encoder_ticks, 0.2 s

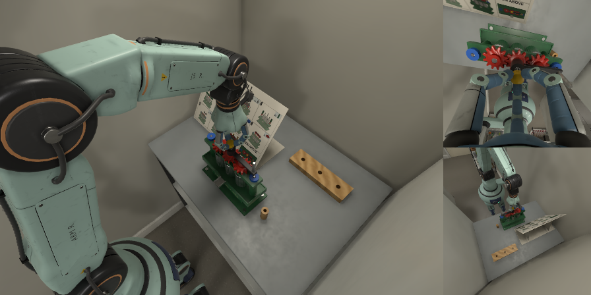R joints -11 12 103 -2 62 121, 438 77 1114, -3 -2 -100, -33 -94 3, 17, tips 0 -16 146, 15 8 146, -15 9 146. Torso joints 311. Base. Camera 193 -245 1659, 32 48 -82, 77 -63 -7
1928,2187,3218,2027,2752,3425,17,0,-16,146,15,8,146,-15,9,146,311,0,0,2048

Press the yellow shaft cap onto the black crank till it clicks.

1929,2197,3214,2028,2754,3424,3,0,1,137,-6,-4,132,7,-3,133,311,0,0,2048
